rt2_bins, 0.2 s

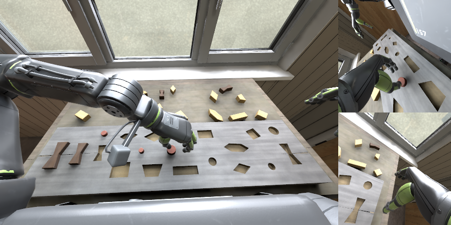R 278 -471 160, 1 0 -100, 99 -16 1, 96, tips 15 -12 123, 21 106 124, 4 106 125, -13 107 122, -28 104 102. L 231 -34 88, 1 -5 -100, 11 99 -5, 34, tips 14 -22 124, 23 -72 125, 6 -71 126, -10 -40 62, -21 -39 58. Base. Head -2 51. Camera 95 -5 426, 63 -2 -78, -4 -100 0

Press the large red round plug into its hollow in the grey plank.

0 128 128 128 128 128 128 0 128 128 128 128 128 128 128 128 128 128 128 128 128 128 128 128 124 125 125 129 128 166 128 128 128 128 128 128 128 128 128 128 128 129 128 128 129 128 128 128 128 128
